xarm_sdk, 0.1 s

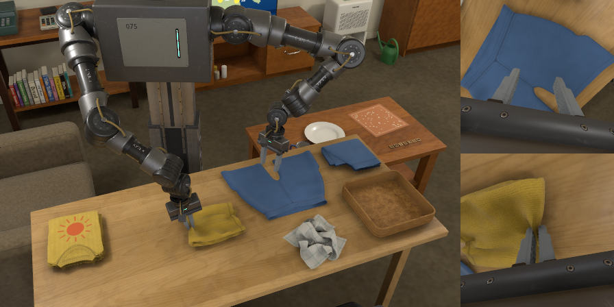R 405 108 821, -3 15 -99, 36 -92 -15, 7. L 184 392 912, 17 -9 -98, -69 -72 -5, 55. Base. Camera 1471 269 2037, -77 -1 -64, -2 100 0
right.set_servo_cartesian([405.5, 107.9, 821.0, -171.2, -1.4, 21.0])
right.set_gripper_position(55)
left.set_servo_cartesian([183.8, 391.9, 912.0, -176.9, -10.7, -44.3])
left.set_gripper_position(428)
base.move(0.0, 0.0, 0.0)

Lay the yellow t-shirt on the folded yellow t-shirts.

right.set_servo_cartesian([404.4, 111.9, 839.3, -171.9, -2.2, 20.4])
right.set_gripper_position(51)
left.set_servo_cartesian([183.7, 391.6, 912.1, -176.9, -10.7, -44.3])
